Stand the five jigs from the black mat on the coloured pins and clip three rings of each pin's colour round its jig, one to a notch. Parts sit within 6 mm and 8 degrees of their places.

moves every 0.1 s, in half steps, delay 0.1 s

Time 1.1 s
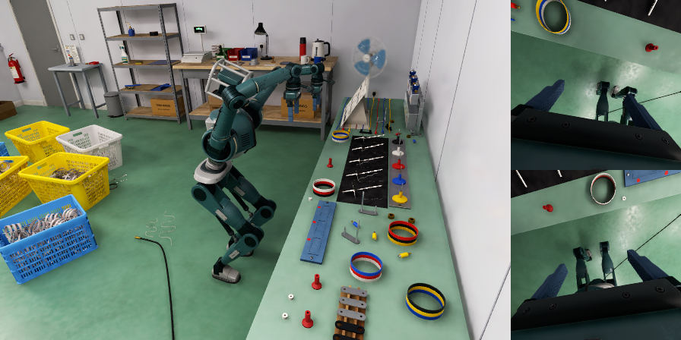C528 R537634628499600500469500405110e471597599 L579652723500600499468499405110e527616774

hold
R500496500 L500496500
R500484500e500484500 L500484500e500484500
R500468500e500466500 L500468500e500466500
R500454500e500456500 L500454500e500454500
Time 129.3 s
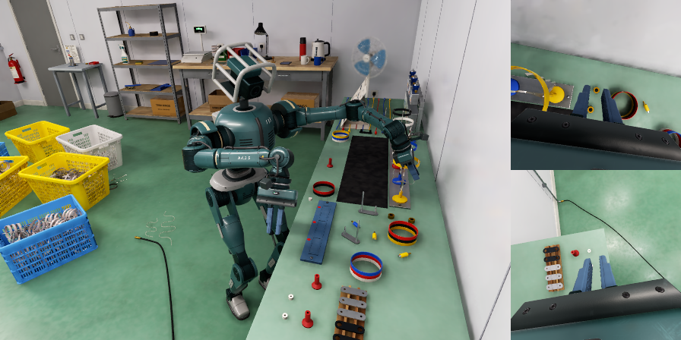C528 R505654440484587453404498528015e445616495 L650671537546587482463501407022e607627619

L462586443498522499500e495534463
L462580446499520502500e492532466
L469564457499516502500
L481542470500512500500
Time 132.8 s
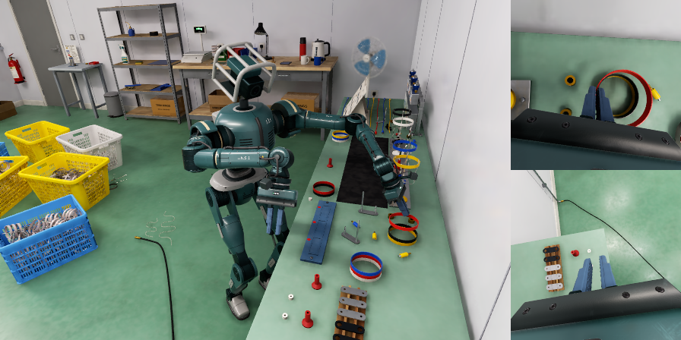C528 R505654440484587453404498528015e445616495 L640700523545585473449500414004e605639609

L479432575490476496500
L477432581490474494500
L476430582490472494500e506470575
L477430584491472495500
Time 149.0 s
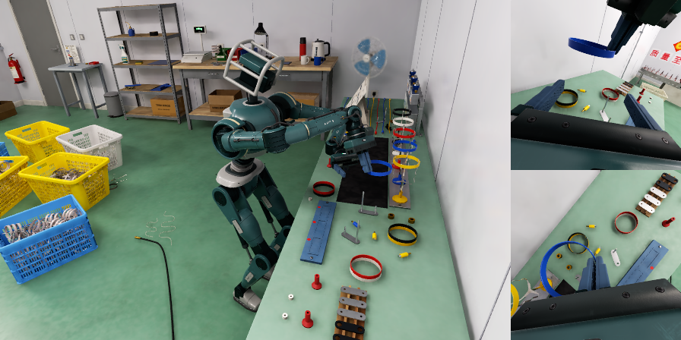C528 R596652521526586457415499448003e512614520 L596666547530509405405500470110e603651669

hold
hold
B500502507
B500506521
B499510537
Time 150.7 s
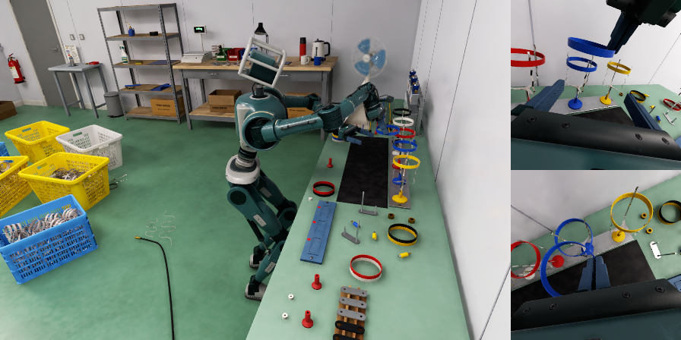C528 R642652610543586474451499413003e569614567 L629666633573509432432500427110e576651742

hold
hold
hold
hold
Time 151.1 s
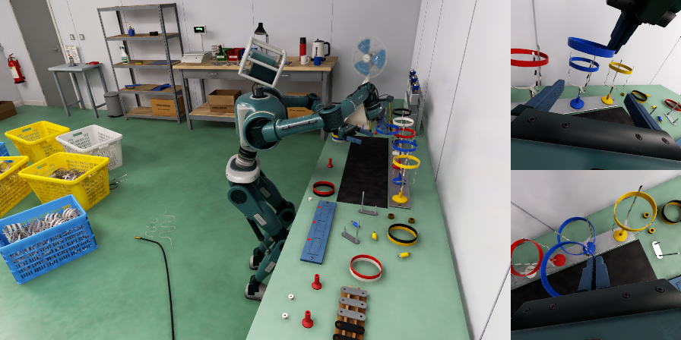C528 R642652610544586475451499413003e570614568 L629666633573509432432500427110e575651743

hold
hold
R514502491 L515502495
R530502481 L535504488
R552506468 L558506479
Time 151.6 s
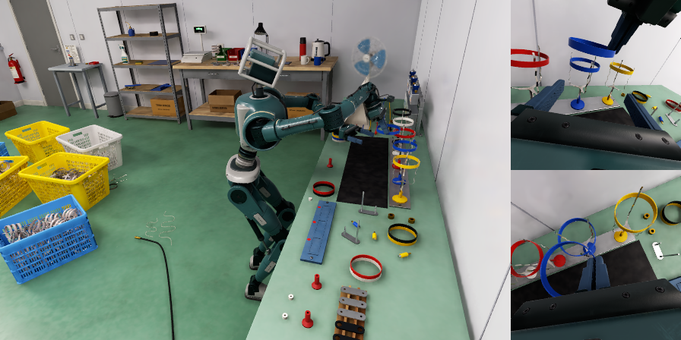C528 R644652609544586475452499413003e570614568 L631667633573509432432500427110e576651743

R564508460 L575506472e520500456
R564510460499500502500 L580506469500502500500e521496452
R556510464 L582506468
R540508476 L578506462
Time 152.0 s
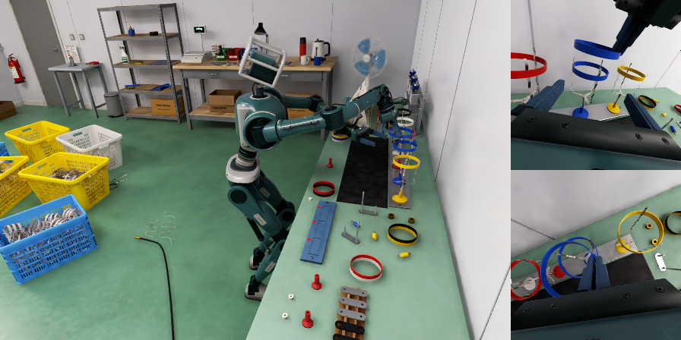C528 R657654601543587475451498413003e572617572 L646668627572509432431500427110e579652734

R524510484 L575506457
R511510494 L568504453
R503512497500502500500 L561502452
R500510500 L552500453
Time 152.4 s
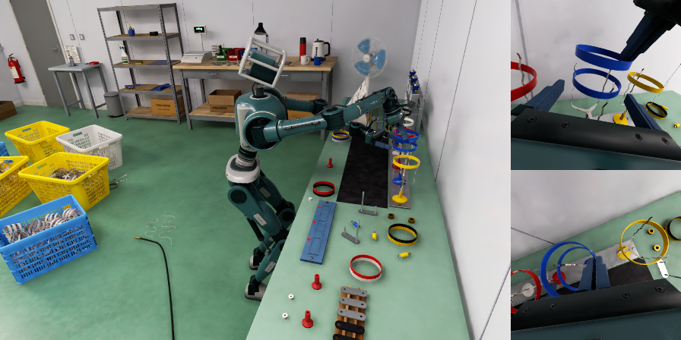C528 R661656598543587474451498413003e573619575 L662669618572509432431500427110e582654721

L545500457501500498500
R500502500 L533500468
L521500479
L511500491
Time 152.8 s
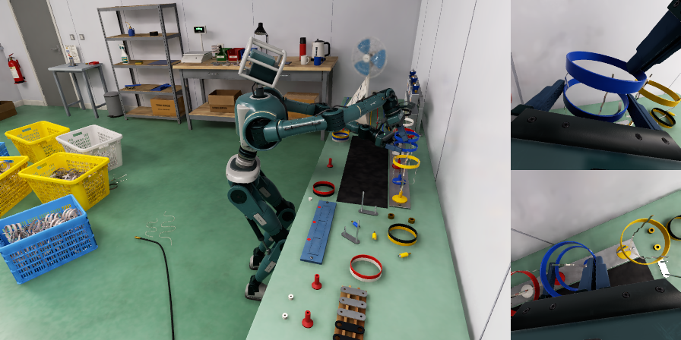C528 R661657598543587474451498413003e573620575 L670669610572509431431501428110e583655706

hold
L500500500
L500500500500500500490
L500500500
hold
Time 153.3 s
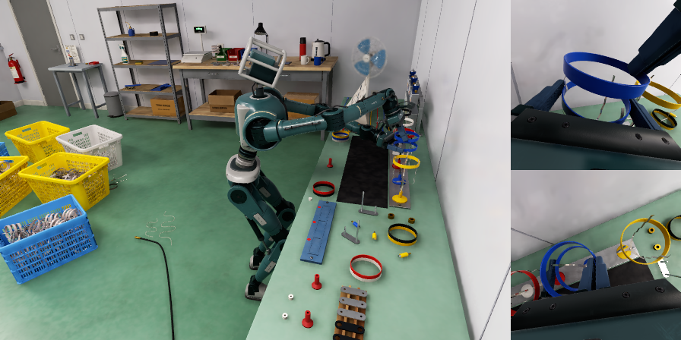C528 R661657598543587474451498413003e573620575 L671669609572509432431501427110e583655704

hold
hold
L500506500500500500492
L500514500
L500528500
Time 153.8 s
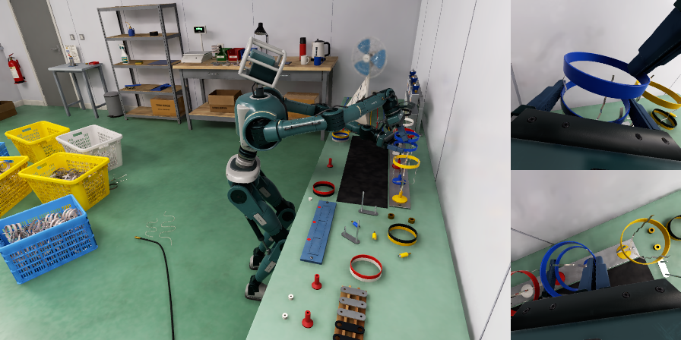C528 R661657598543587474451498413003e573620575 L671669609572509432431501427106e583655704

L500536500
L500542500
L500538500
L500528500
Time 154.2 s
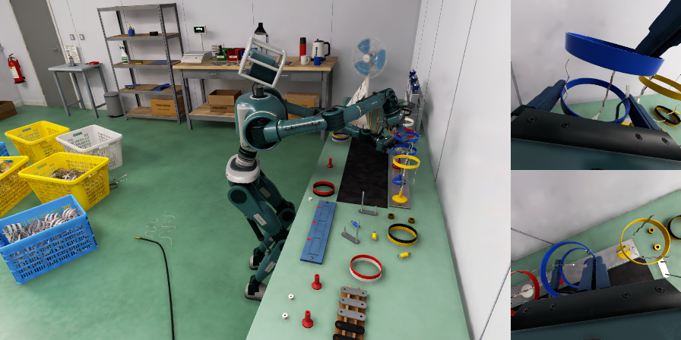C528 R661657598543587474451498413003e573620575 L671676609572509431431501428106e581662702

L500520500
L500514500
hold
hold
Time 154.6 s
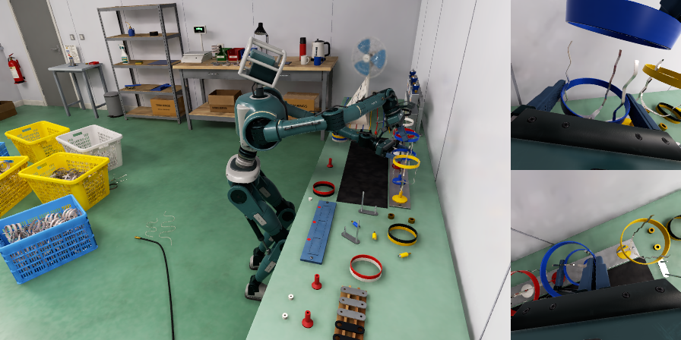C528 R661657598543587474451498413003e573620575 L671680609572509431431501428106e579666700

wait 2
R500504500
R500508500 L498500499
R501514498
R501518498 L497500497
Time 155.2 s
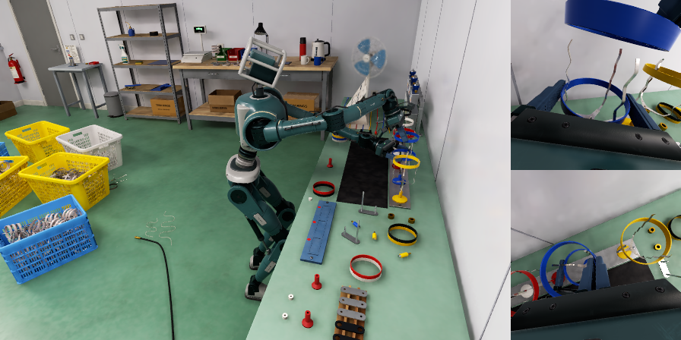C528 R661658598543587474451498413003e573620575 L671681609572509431431501428106e579666700

R500522500
R500524500
R500526500
R500526500
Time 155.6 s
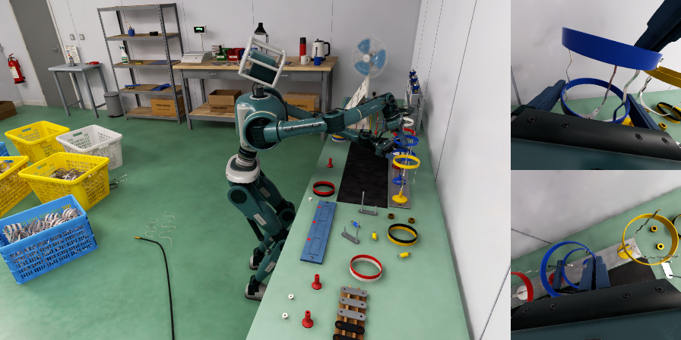C528 R661662598543587474451498413003e574622575 L670681609572509431431501428106e579666700

R500526500
R500524500
R500520500e500504497 L500502500
R500516500e498498499 L500508500
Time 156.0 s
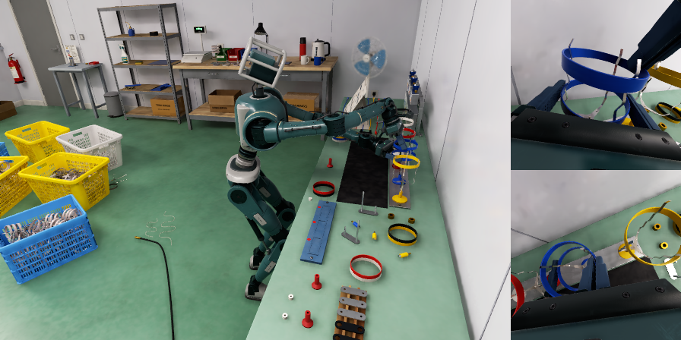C528 R661668598543587474451498413003e574625574 L670681609572509431431501428106e579666700

Re498498499 L500514500
L500520500
L500518500
L499514502
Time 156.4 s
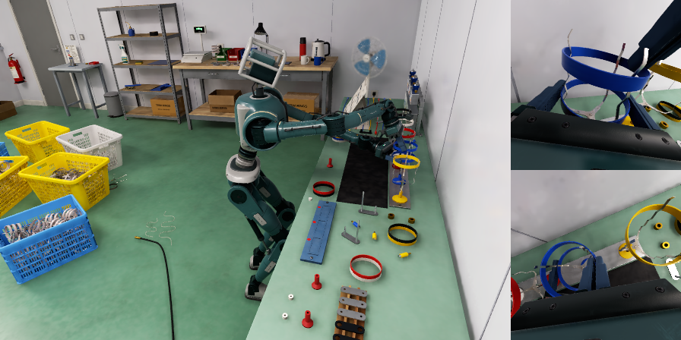C528 R661670598543587474451498413003e574625573 L670684609572509431431501428106e578669699

R499500502
L500502500
hold
hold
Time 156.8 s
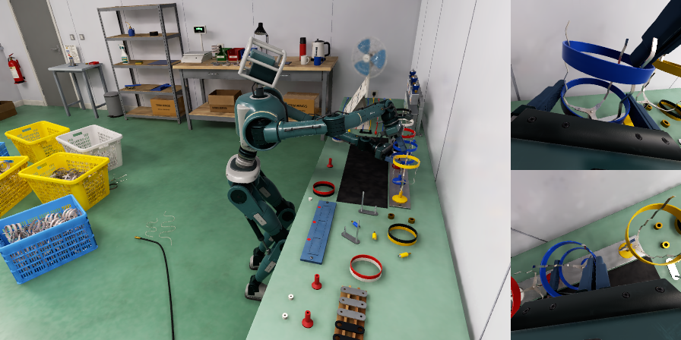C528 R661670598543587474451498413003e574625573 L670685609572509432431501427106e577671698

hold
hold
L498498499
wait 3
R500500500500500500512 L500500500500500500510
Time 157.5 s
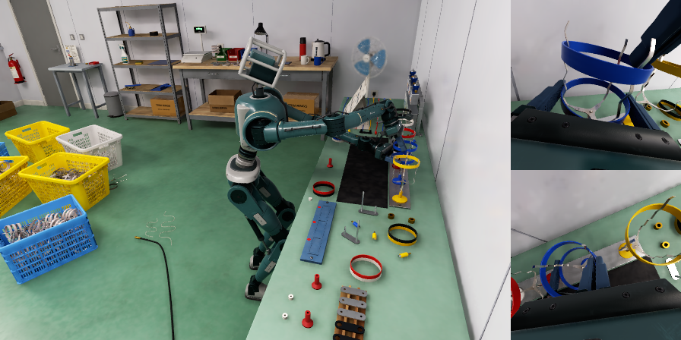C528 R661670598543587474451498413003e574625573 L670685609572509431431501428106e577670698

hold
hold
hold
R500492500 L492498509
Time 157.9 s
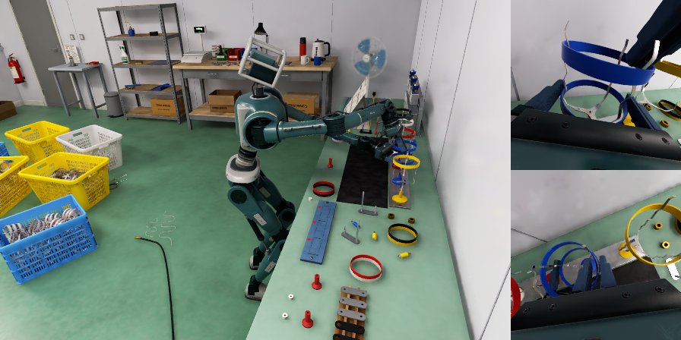C528 R661670598543587474451498413015e574625573 L670685609572509431431501428110e577670698

R500478500 L479498521e507496546
R500456500 L460496539e508492579
R499436502 L441492555e504486602
R500432500 L432480565e500474612
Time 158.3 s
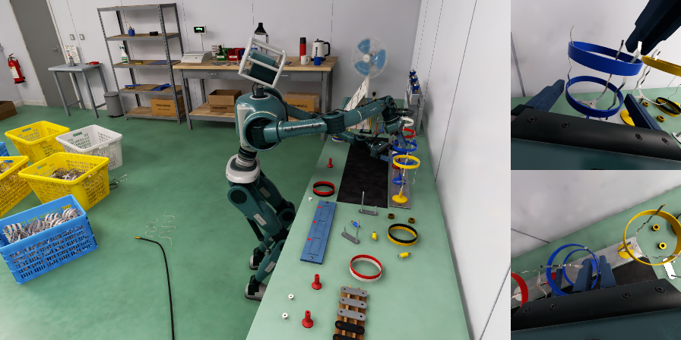C528 R661664598543587474451498413015e574623574 L664684614572509432431501427110e578670707

R500446500 L432464565e497464604
R500468500 L436448561e495454594
L439434558e493442587
L446434549e492444570
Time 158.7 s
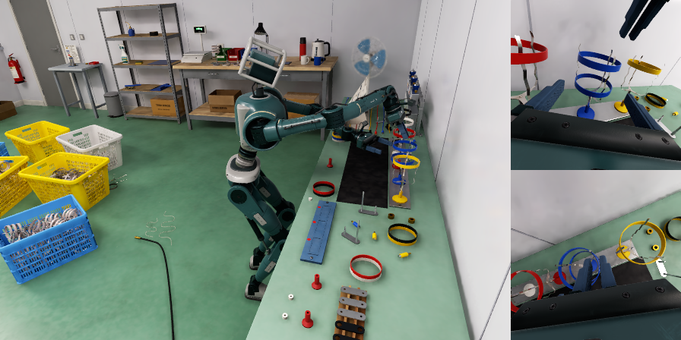C528 R661654598543587474451498413015e573618576 L650676628572509432431501427110e578662729

L460446537e492456549
L476466521e492472533
L489484512
hold
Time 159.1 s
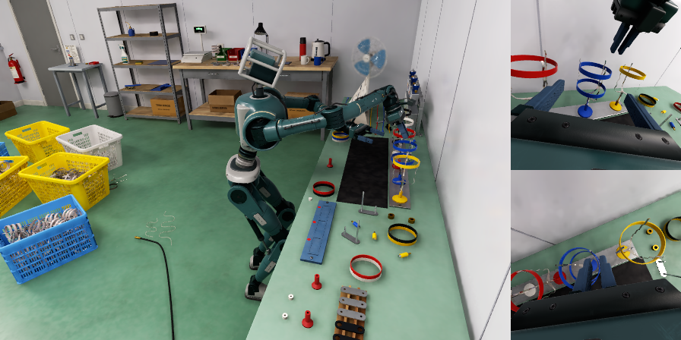C528 R661654598543587474451498413015e573618576 L643667634572509432431501427110e576653741

hold
hold
hold
R492500479500502500507
R480500453500506500500
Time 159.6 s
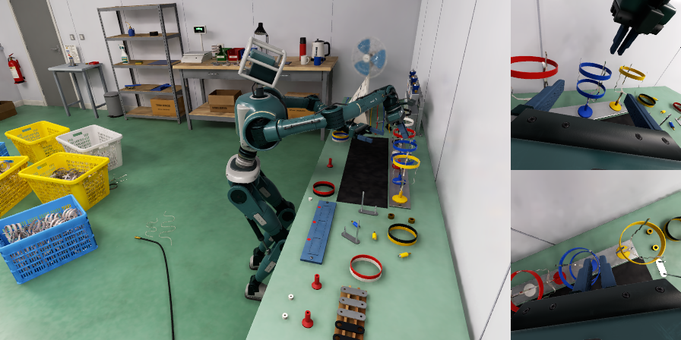C528 R661654598543587474451498413015e573618576 L643666635572509431431501428110e576653741

R467498423500512500500
R458500405500516500500
R455500394501518498500e459498411
R453500392501518498500e455500415
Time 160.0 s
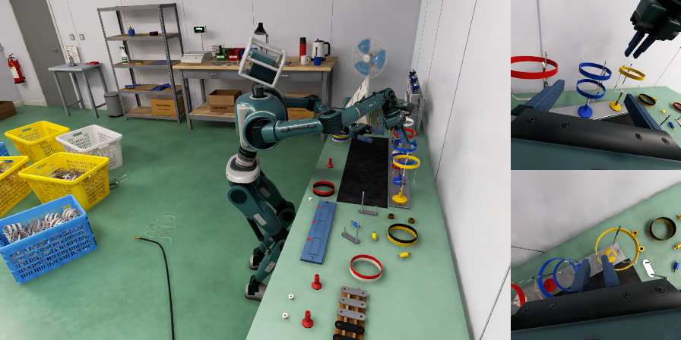C528 R654654582540586470443498418022e569618563 L643666635572509431431501428110e576653741

R453500392500518500500e453500424
R453504395500516500500e452502431
R457512398500516500500
R458524402502516501500
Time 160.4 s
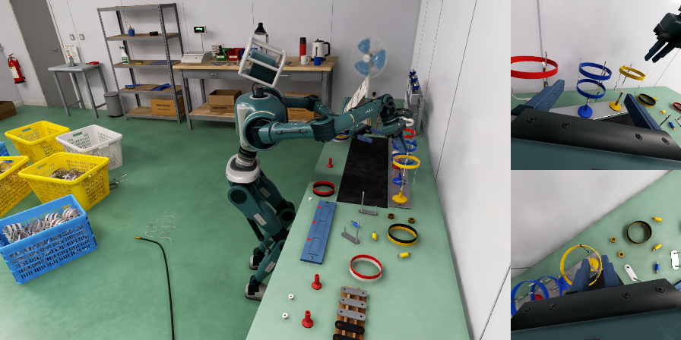C528 R644655559537586466434499425022e559618546 L643666635572509431431501428110e576653741

R460542409502514501500
R463560415500514500500
R465570419500514500500
R465576421500514500500
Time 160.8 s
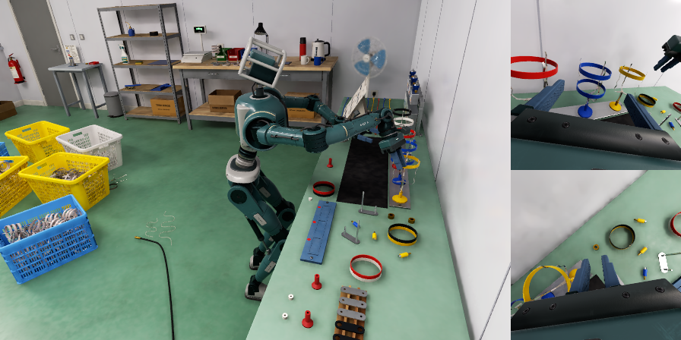C528 R636664541533586463426500433022e549623535 L643666635572509431431501428110e576653741

R465578421500512500500e458526466
R465578421500512500500
R465576421500512500500
R467576423500512500500
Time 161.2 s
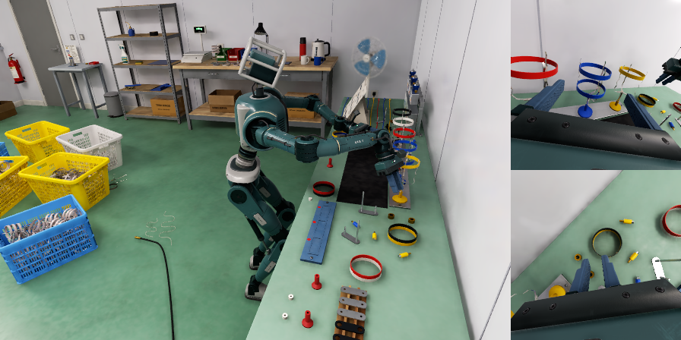C528 R628680524530587460420500440022e540629528 L643666635572509431431501428110e576653741

R465576421500512500500
R465574424500512500500
R472560438500510500500
R482542457500508500500
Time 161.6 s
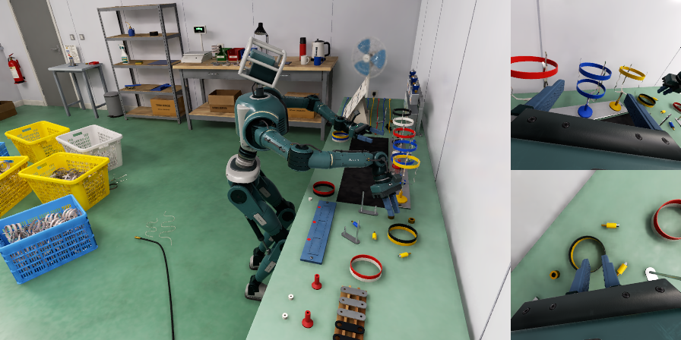C528 R621696508526587457415500447022e534635524 L643666635572509431431501428110e576653741

R490522478 L500500500
hold
R500500500
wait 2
R503514497
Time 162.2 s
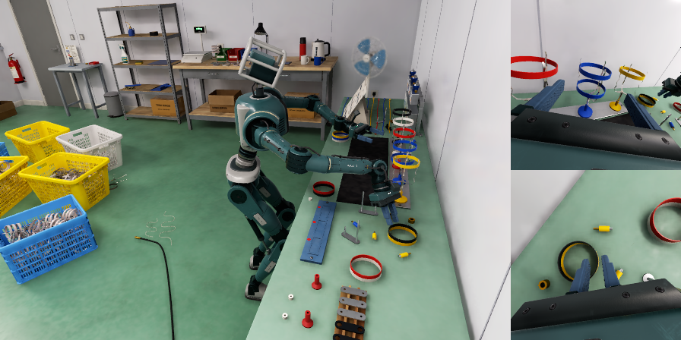C528 R619700504525587457414500449022e532637523 L643666635572509431431501428110e576653741

R505528494
R506544490e513508506
R508550488e516508509
R506550487
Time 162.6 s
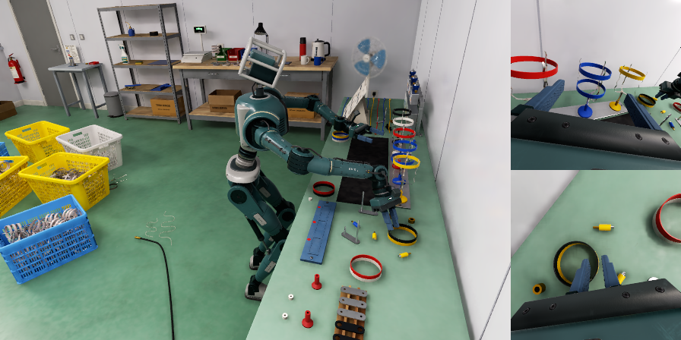C528 R620706503525587457414500449022e534639524 L643666635572509431431501428110e576653741

R505544491
R504532493
R504518495
R501508498
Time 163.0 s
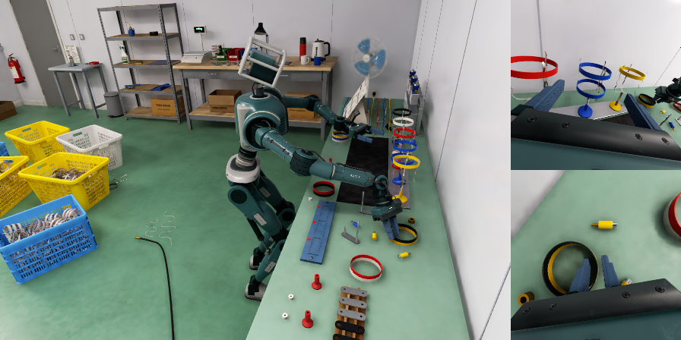C528 R621715501525587457414500449022e537641525 L643666635572509431431501428110e576653741

hold
R500500500
R500500500500500500478
hold
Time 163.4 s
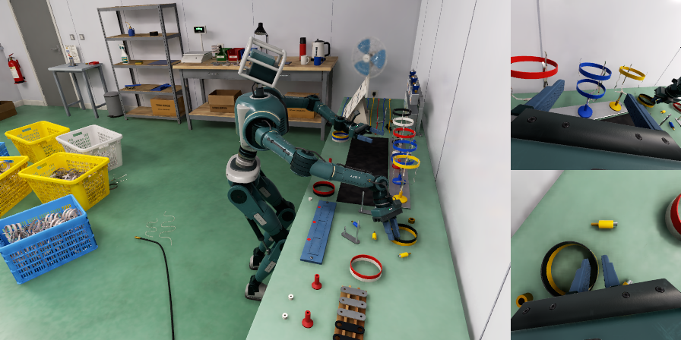C528 R621715501525587457414500449022e537642525 L643666635572509431431501428110e576653741

R500500500
hold
hold
hold
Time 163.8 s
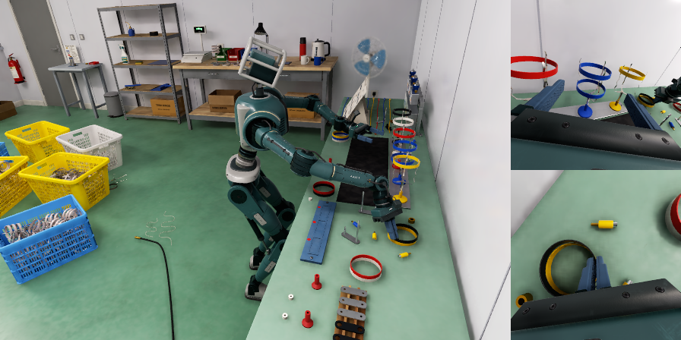C528 R621715501525587457414500449004e537642525 L643666635572509431431501428110e576653741

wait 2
R500486500 L493498478499492502500
R500468503 L486498456499486502500
R501442511 L479498439500482500500
R504426522 L481498446500482500500e521508436
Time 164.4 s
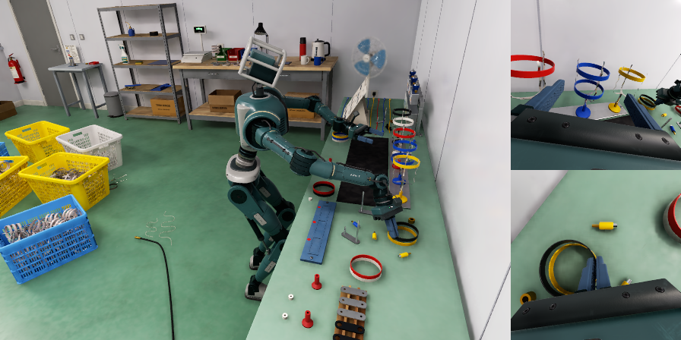C528 R621712501525587457414500449004e536641525 L641666630575509435435500424110e578654737

R508410539500498500500 L488498468
R509406550 L496498489
R508404558500498500500e503466503
R511402560499496502500e512464508
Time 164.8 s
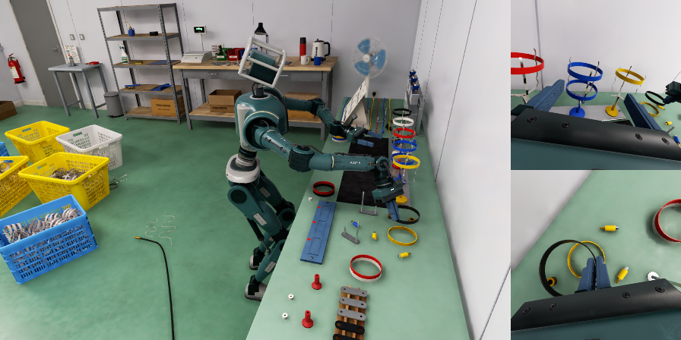C528 R622695508526587457414500448004e535636524 L639666623580509441441500419110e580655728

R511402560e516464512
R511402560500498500500e519464514
R511402563500498500500
R510404562
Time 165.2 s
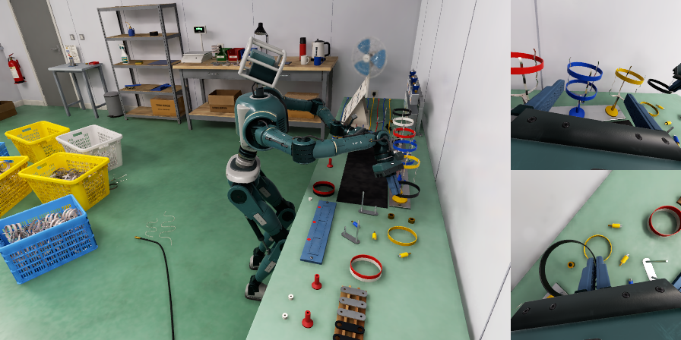C528 R625674521527586457416499446004e538628526 L639666623580509441441500419110e580655728

R512414569500496500500
R515430574
R517452587499496502500
R518470598499496502500e544476541
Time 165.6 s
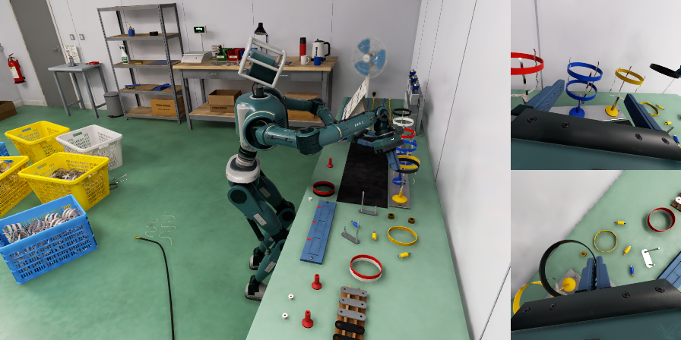C528 R627657535528586458417499444004e544621531 L639665623580509441441500419110e580655728

R520488608499494502500e547480547
R520496613500494500500e546480551
R520502613500494500500
R520500613
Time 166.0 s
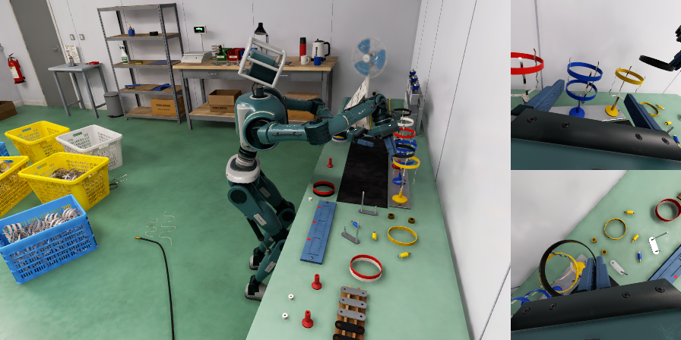C528 R631653557528586458419498441004e553617541 L639666623580509441441500419110e580655728

R522500615502494501500
R520500613502494501500
R520502613500494500500e543492578
R520502616500494500500e541488587
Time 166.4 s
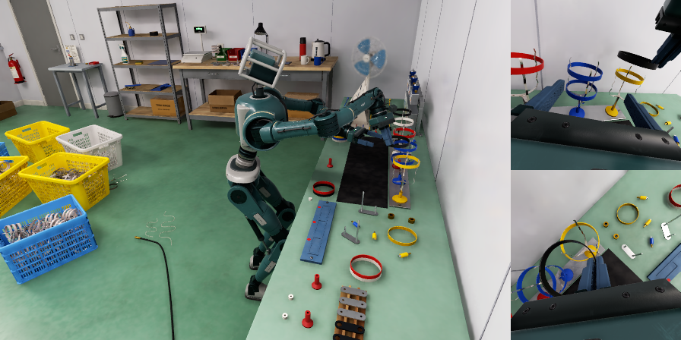C528 R636652580529587459421498439004e564616554 L639665623580509441441500419110e580655728

R522500615500494500500
R520500611500494500500
R516500591
R511500566500496500500
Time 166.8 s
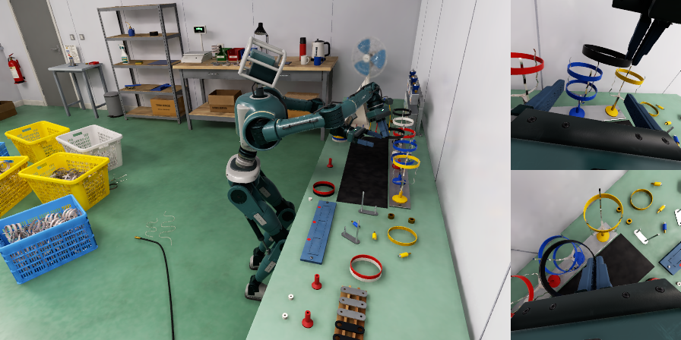C528 R640653601530587460423497436004e571614573 L639665623580509441441500419110e580655728

R506500532500498500500
hold
R500500500
hold
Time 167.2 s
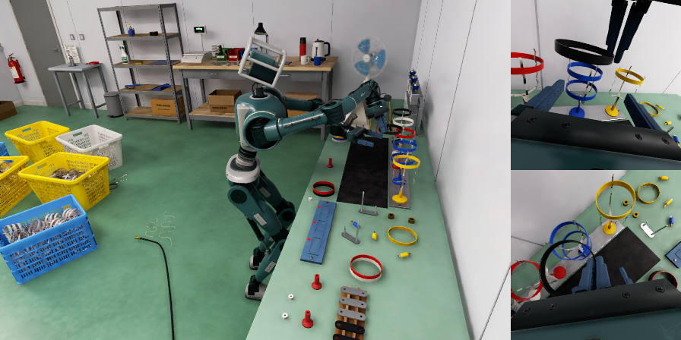C528 R642653613531587461425497434004e573615581 L639665623580509441441500419110e580655728

hold
hold
hold
hold
L502502501
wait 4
B501502500
